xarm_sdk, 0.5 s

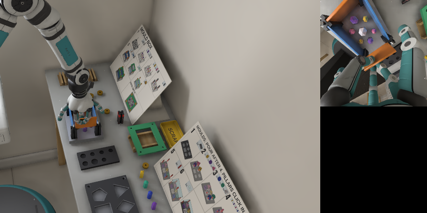R 448 52 126, 6 -7 -100, -8 -99 6, 2, tips 0 -8 147, 89 -29 145, 5 7 149, -7 8 148, -89 -29 145. Base. Camera 204 -952 1335, 36 60 -72, 92 -36 15
arm.set_servo_cartesian([447.9, 52.5, 125.9, 176.6, -3.8, -4.4])
arm.set_gripper_position(11)
arm.move_thumb(0.0, -8.1, 146.7)
arm.move_index(88.7, -29.0, 145.0)
arm.move_middle(4.9, 7.1, 149.2)
arm.move_ring(-6.8, 7.7, 147.6)
arm.move_little(-88.9, -28.6, 145.0)
base.move(0.0, 0.0, 0.0)

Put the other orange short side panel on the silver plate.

arm.set_servo_cartesian([447.8, 52.2, 109.6, 176.6, -3.8, -4.4])
arm.set_gripper_position(0)
arm.move_thumb(-1.0, 4.4, 139.3)
arm.move_index(89.3, -29.3, 145.2)
arm.move_middle(-5.1, -9.9, 137.2)
arm.move_ring(1.9, -2.8, 139.8)
arm.move_little(-89.1, -28.5, 144.9)
base.move(-0.2, -0.2, 0.0)
